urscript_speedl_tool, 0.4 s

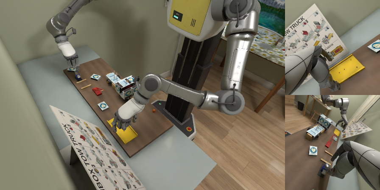R -342 586 784, 3 100 -3, 60 -4 -80, 15, tips 15 29 134, 17 73 136, 7 47 80, -11 44 71. L -35 611 425, -3 100 0, 78 2 62, 54, tips 11 -2 134, 16 -99 136, 7 -47 80, -11 -44 71. Base. Camera 1535, 5 70 71, 100 -7 0

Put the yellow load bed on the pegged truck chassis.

speedl(in_tool([0.000, 0.000, 0.000, 0.00, 0.00, 0.00]), a=5) # right
rq_move(219) # right
set_thumb([0.000, 0.000, 0.000]) # right
set_index([0.000, 0.000, 0.000]) # right
set_middle([0.000, 0.000, 0.000]) # right
set_ring([0.000, 0.000, 0.000]) # right
speedl(in_tool([-0.006, -0.005, 0.021, 0.00, 0.00, -0.13]), a=5) # left
rq_move(120) # left
set_thumb([0.000, 0.000, 0.000]) # left
set_index([0.000, 0.000, 0.000]) # left
set_middle([0.000, 0.000, 0.000]) # left
set_ring([0.000, 0.000, 0.000]) # left
set_base([0.000, 0.000, 0.000])
